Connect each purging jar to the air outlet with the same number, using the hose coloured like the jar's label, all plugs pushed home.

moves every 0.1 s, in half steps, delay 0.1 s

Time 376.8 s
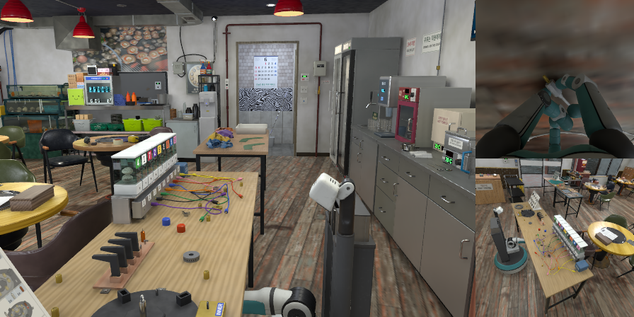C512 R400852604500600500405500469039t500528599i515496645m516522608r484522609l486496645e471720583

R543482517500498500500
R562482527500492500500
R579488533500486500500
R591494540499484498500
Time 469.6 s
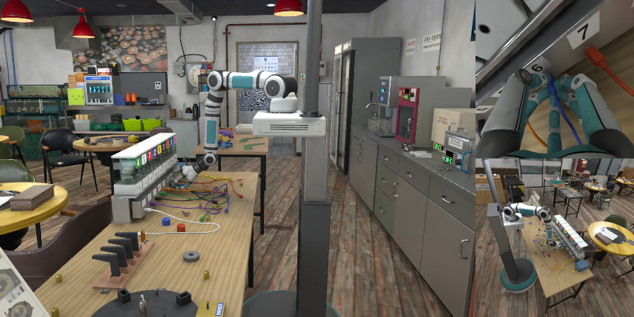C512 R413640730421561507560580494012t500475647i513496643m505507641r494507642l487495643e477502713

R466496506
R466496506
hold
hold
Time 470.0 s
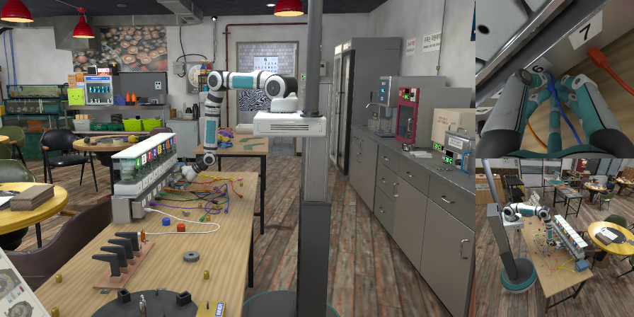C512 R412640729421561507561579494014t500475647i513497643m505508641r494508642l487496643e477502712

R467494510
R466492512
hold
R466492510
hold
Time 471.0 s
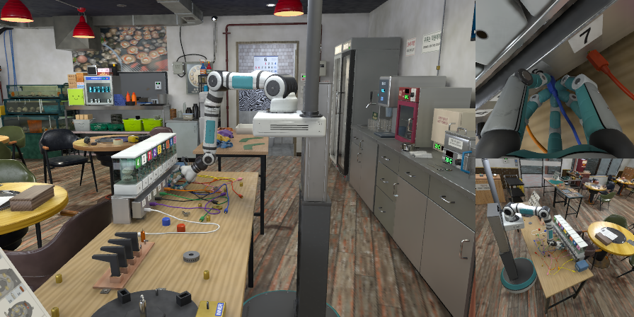C512 R411640730421561507561579494014t500475647i513497643m505509641r495509642l487497643e477502713

R498494501
R504494501
hold
R502492499
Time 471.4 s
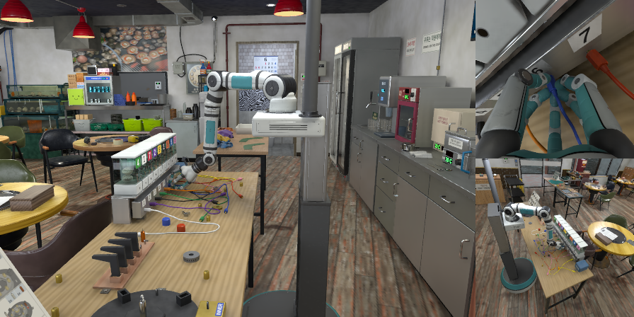C512 R412640730421560507560580495013t500475647i513496643m505508642r494508642l487496643e477502713

hold
hold
Ri500500497m501501498r499502498l500500497
Ri509497500m505507500r495507500l491497500
Rm505507500r495507500
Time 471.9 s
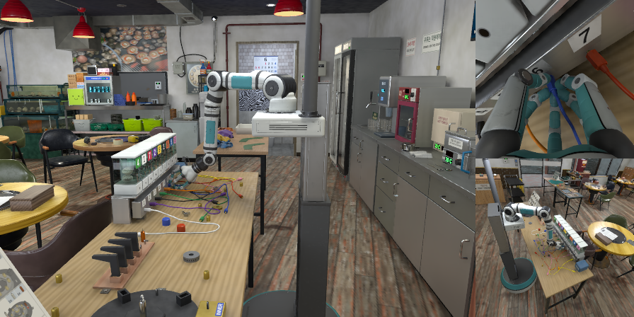C512 R412640730420560507560580495016t500475647i514496643m506509642r493510642l485496643e477502713

Ri508496499m506507499r494507499l492496499
Ri509497499m506507499r494507499l491497499
Ri505498501m506508503r495507501l496498502
Ri502500504m503504505r497504504l499500504
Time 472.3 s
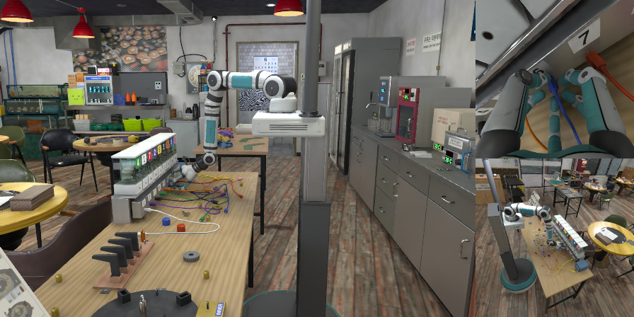C512 R412639730420560507560580495032t500475647i525492642m514519641r486519642l474492642e477502713

Ri498501503m500500503r500500503l503501503
Ri498501503m499499503r501499503l503501502
Rr501499502
hold
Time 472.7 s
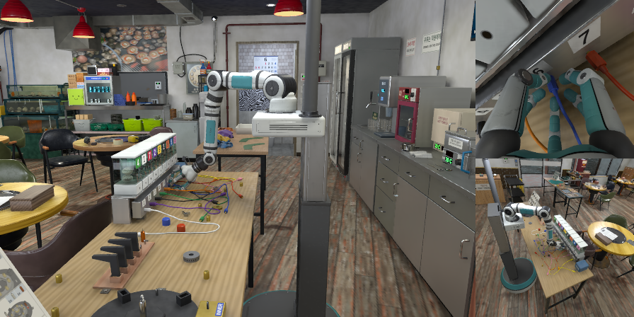C512 R412639730420560507560580495034t500475647i524492646m515520646r485520645l476492646e477502713

Ri499500500
R504494499
R508472500500496500500
R513448500500494500500
R516442506
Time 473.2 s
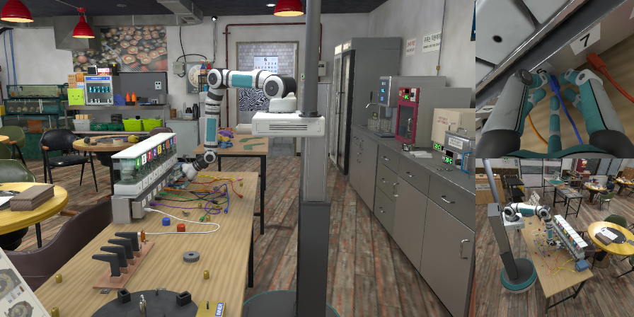C512 R413634730420560506560580496034t500475647i523492647m515520647r485520647l477493646e479496714

R517450516500500500500
R516468545500504500500
R515486571
R515502577500502500500
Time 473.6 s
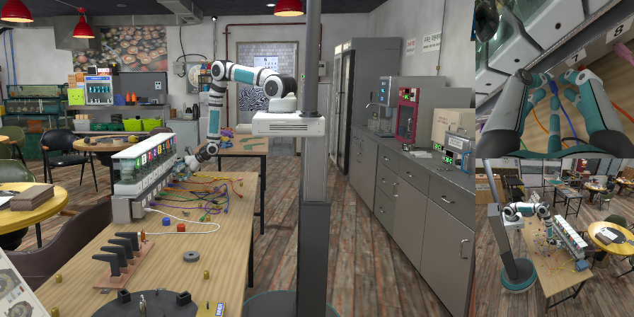C512 R417627739420560507560580495034t500475647i523492647m515520647r485520647l477493646e484490718

R511512565
R501532539
R494546514
R490550501
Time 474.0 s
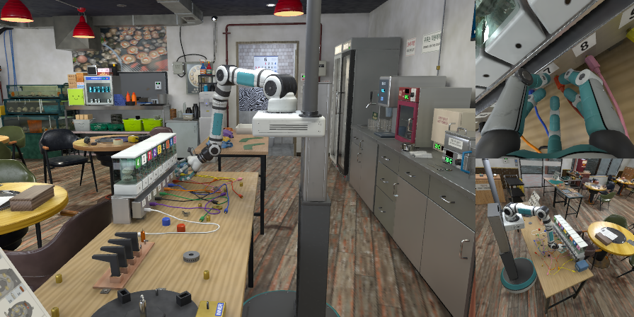C512 R417632749421560507560580495033t500475647i523492647m515520647r485520647l477493646e487495722

R491540498
R498522499
hold
hold
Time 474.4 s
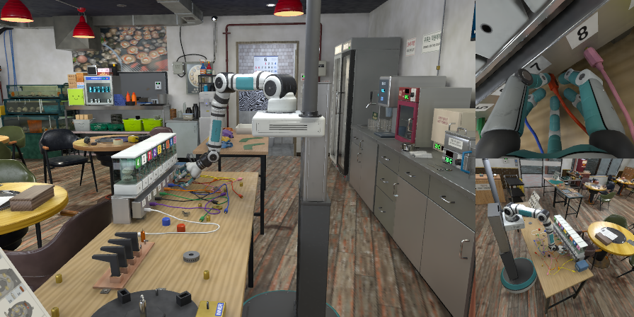C512 R416639749420560507560580495033t500475647i523492647m515520647r485520647l477493646e486504723

R501498498
hold
hold
hold
R501498498
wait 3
Ri491503500m494493500r505492500l509503500
Ri485505494m491487494r509487494l515505495
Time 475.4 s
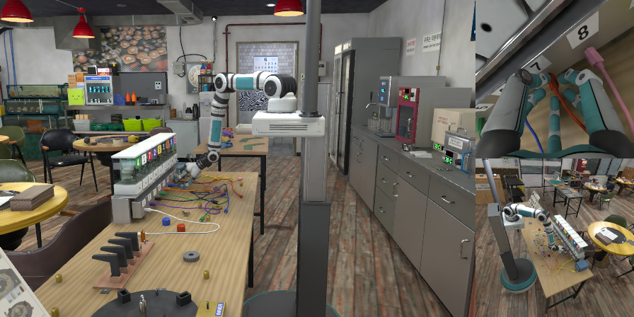C512 R416640749421560507560580495032t500475647i522493647m514519647r486519647l478493647e486504722

Ri484505493m490487493r510487493l515505493
Ri483506490m490486491r510486491l516505491
Ri483506489m491488492r509488492l517505489
Ri483506488m491488491r510488491l517505488
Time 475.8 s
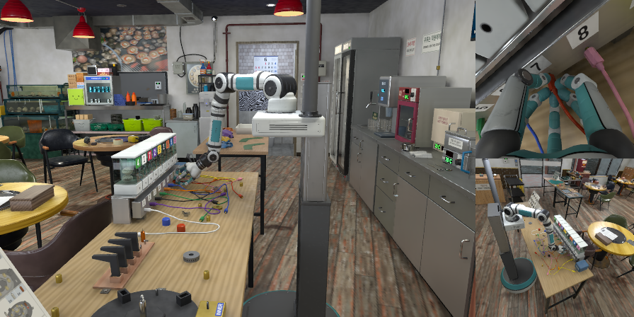C512 R416640749421560507560580495015t500475647i513495644m507509642r493508642l487495644e486504722

Rm491489491l517506488
Rl517507488
Ri483508488
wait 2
R496498499
R489498499498500501500
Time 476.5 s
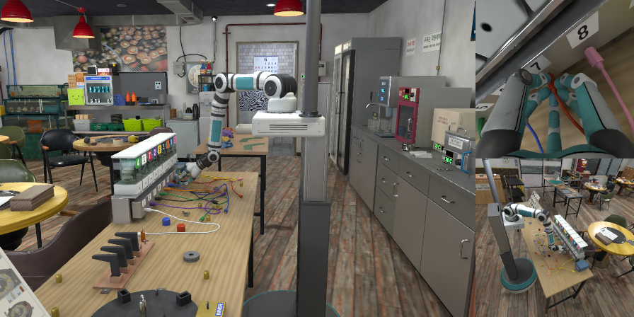C512 R416640749420560507560580495013t500475647i513494644m507507642r494506642l487495644e486504722

R484498501
R480498502501500502500
R475498501
R471498502
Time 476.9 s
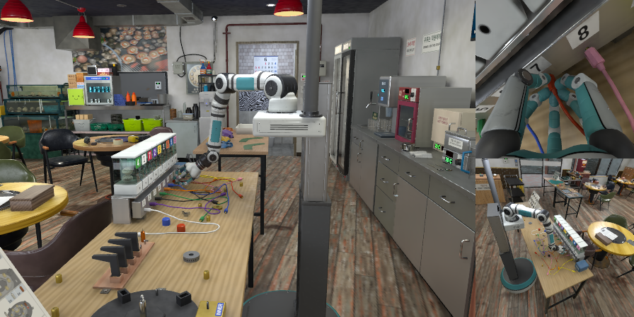C512 R415640749420560507560580494013t500475647i513495643m506508642r494507642l487496643e486505722

R468496504
R463494503
hold
R471496502
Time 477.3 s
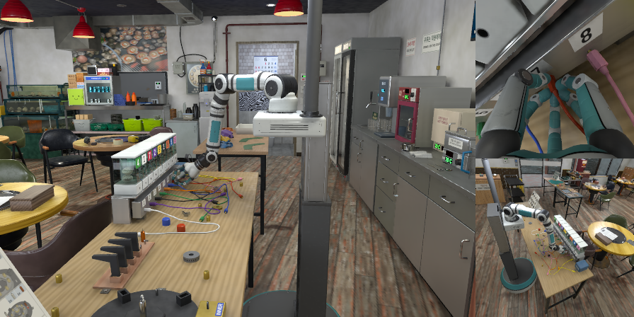C512 R413640749421560507560580494015t500475647i514497643m507509643r494509642l488497642e485506721

hold
hold
R482496501
R490494501
R496496501
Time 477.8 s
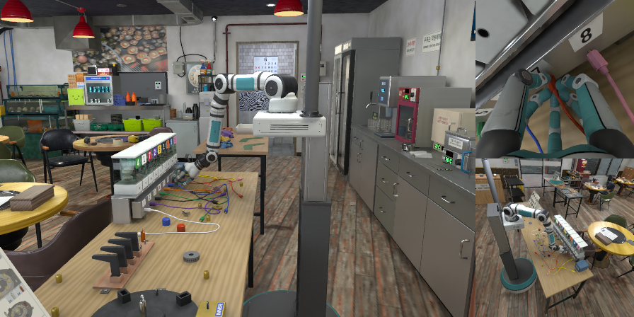C512 R413640749420560507560580494015t500475647i514497643m507509643r494508642l488497642e485506721

R502496499
R503494497
R501494498
hold
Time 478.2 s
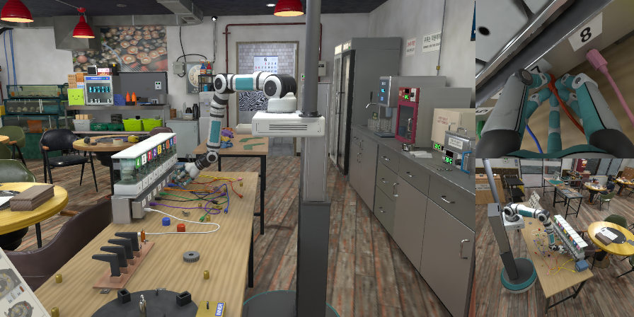C512 R414640749420560507560580494014t500475647i514496643m507508643r494507642l488496643e485505722

hold
Ri509497500m505507500r495507500l491497500
hold
Ri509497499m505508500r495508500l491497499
Ri509497500m505508499r495508499l491497499
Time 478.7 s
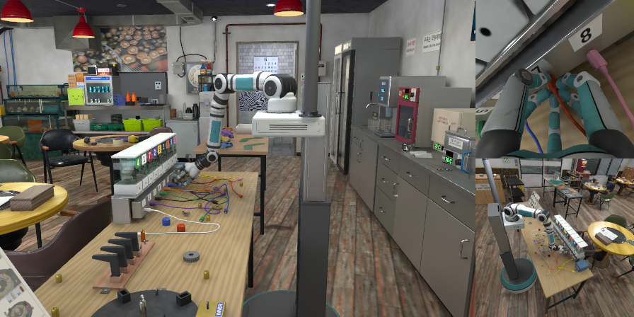C512 R414639749420560507559580495019t500475647i518495643m509512642r492511642l483495642e485505722

Ri505498502m505508502r494509503l494498502
Ri501499503m503505503r496506504l497499504
Ri498500503m501502504r498502504l501500503
Rr500500502l502501503
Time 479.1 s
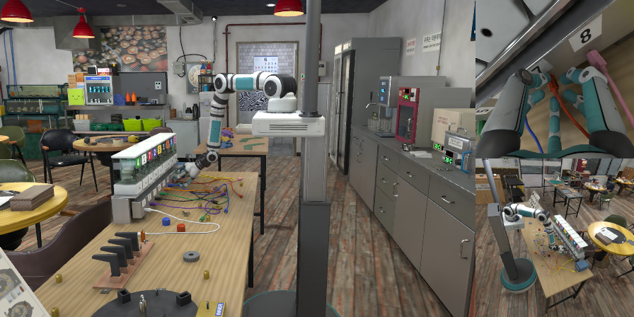C512 R414639749420560507559580495034t500475647i526492644m515520643r485520644l475492644e485505722

Ri498501501m499499502r501499501
hold
hold
R508472500
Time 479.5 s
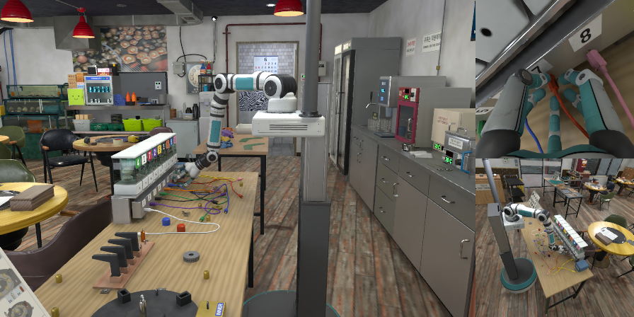C512 R414639749420560507559580495033t500475647i523493646m514520647r486520646l477493647e485505722

R515446500
R516440506
R517450516
R518468545
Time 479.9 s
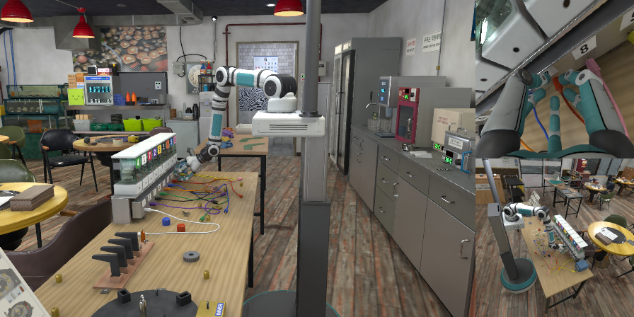C512 R416630750420560507559580495033t500475647i523493646m514520647r486520646l477493647e487496722

R517486570
R515500577
R510512568
R501532539
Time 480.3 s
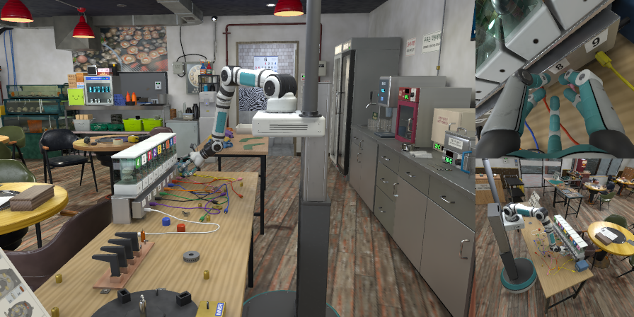C512 R420628767420560507559580494033t500475647i523493646m514520647r486520646l477493647e494498728

R493546512
R490548501
R491540498
R495522497
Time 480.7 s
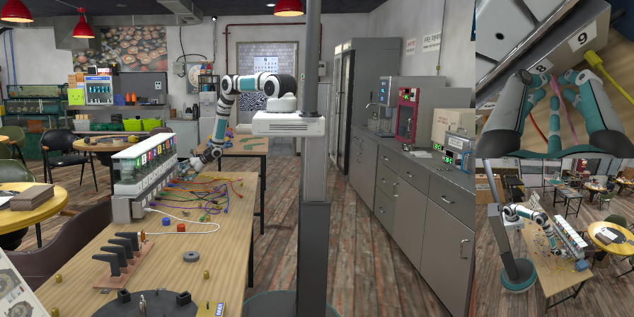C512 R418639769420560507559580495033t500475647i523493646m514520647r486520646l477493647e494509729

R499506498
hold
hold
Ri491503500m495492500r505492500l509503500
Ri485505494m491488495r509488495l514504495
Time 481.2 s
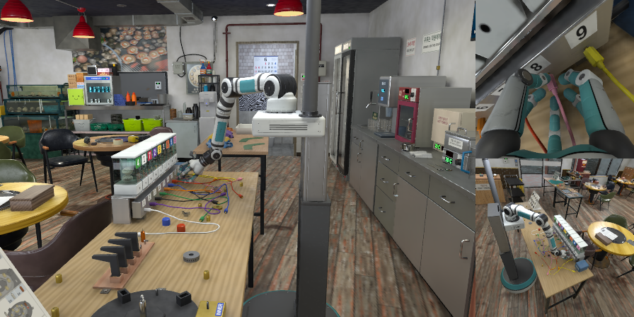C512 R417640769420560507559580494033t500475647i523493646m514520647r486520646l477493647e494510729

Ri484505493m490486493r509487494l516505493
Ri484505491m490485490r510486491l517505490
Ri484505490m491487490r510487491l517505488
Ri484506489m490486488r511487489l517506488
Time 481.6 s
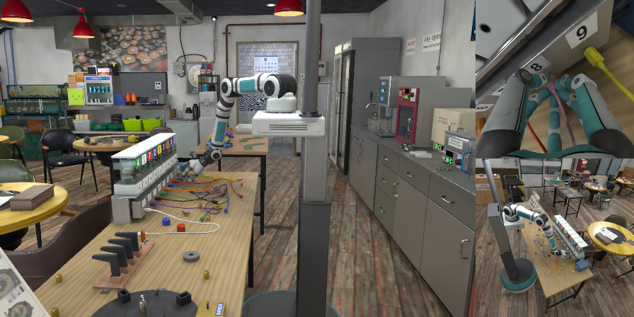C512 R417640769420560507559580494015t500475647i513495644m507508643r493509643l487495644e494510729

Rm489488488r510489490
Rl516508489
Rm489489489
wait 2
R495498497
